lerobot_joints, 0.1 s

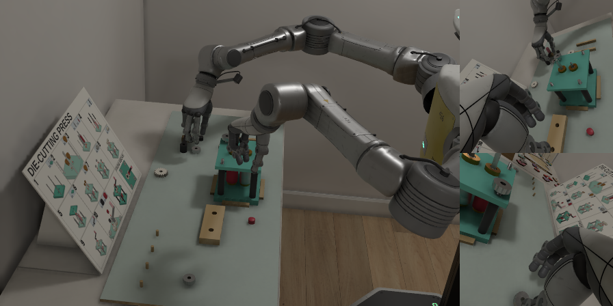R joints 84 50 -77 77 115 -53 -32, 759 -147 74, 0 2 -100, 36 93 2, 40, tips 14 23 134, 26 79 135, 6 79 135, -11 44 71. L joints 85 83 -64 120 103 -59 10, 594 235 231, 0 0 -100, -65 76 0, 29, tips 15 -28 134, 25 -74 135, 7 -73 135, -11 -43 71. Torso joints 586. Base. Camera 562 1414 958, 6 -86 -51, -99 -10 5
{"right_j1.pos": 83.9, "right_j2.pos": 50.3, "right_j3.pos": -77.1, "right_j4.pos": 77.3, "right_j5.pos": 114.5, "right_j6.pos": -52.7, "right_j7.pos": -32.0, "right_grip.pos": 38, "right_thumb_x.pos": 14.0, "right_thumb_y.pos": 22.8, "right_thumb_z.pos": 133.9, "right_index_x.pos": 25.7, "right_index_y.pos": 78.6, "right_index_z.pos": 135.4, "right_middle_x.pos": 6.3, "right_middle_y.pos": 78.5, "right_middle_z.pos": 134.9, "right_ring_x.pos": -10.9, "right_ring_y.pos": 43.5, "right_ring_z.pos": 71.0, "left_j1.pos": 85.3, "left_j2.pos": 82.6, "left_j3.pos": -64.0, "left_j4.pos": 120.1, "left_j5.pos": 103.4, "left_j6.pos": -58.6, "left_j7.pos": 9.5, "left_grip.pos": 28, "left_thumb_x.pos": 14.8, "left_thumb_y.pos": -28.0, "left_thumb_z.pos": 134.2, "left_index_x.pos": 25.4, "left_index_y.pos": -73.7, "left_index_z.pos": 135.1, "left_middle_x.pos": 7.1, "left_middle_y.pos": -73.3, "left_middle_z.pos": 135.4, "left_ring_x.pos": -10.7, "left_ring_y.pos": -43.2, "left_ring_z.pos": 71.1, "t1.pos": 586.1, "forward.pos": 0.0, "left.pos": 0.0, "turn_left.pos": 0.0}

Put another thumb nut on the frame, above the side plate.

{"right_j1.pos": 83.0, "right_j2.pos": 49.0, "right_j3.pos": -76.1, "right_j4.pos": 73.9, "right_j5.pos": 115.1, "right_j6.pos": -54.5, "right_j7.pos": -35.6, "right_grip.pos": 38, "right_thumb_x.pos": 13.8, "right_thumb_y.pos": 22.6, "right_thumb_z.pos": 133.9, "right_index_x.pos": 25.7, "right_index_y.pos": 78.3, "right_index_z.pos": 135.4, "right_middle_x.pos": 6.3, "right_middle_y.pos": 78.6, "right_middle_z.pos": 134.9, "right_ring_x.pos": -10.9, "right_ring_y.pos": 43.5, "right_ring_z.pos": 71.1, "left_j1.pos": 85.3, "left_j2.pos": 82.7, "left_j3.pos": -64.0, "left_j4.pos": 120.1, "left_j5.pos": 103.5, "left_j6.pos": -58.6, "left_j7.pos": 9.5, "left_grip.pos": 29, "left_thumb_x.pos": 15.2, "left_thumb_y.pos": -28.0, "left_thumb_z.pos": 134.2, "left_index_x.pos": 25.9, "left_index_y.pos": -73.7, "left_index_z.pos": 134.9, "left_middle_x.pos": 7.1, "left_middle_y.pos": -73.5, "left_middle_z.pos": 135.5, "left_ring_x.pos": -10.7, "left_ring_y.pos": -43.1, "left_ring_z.pos": 71.9, "t1.pos": 586.2, "forward.pos": 0.0, "left.pos": 0.0, "turn_left.pos": 0.0}
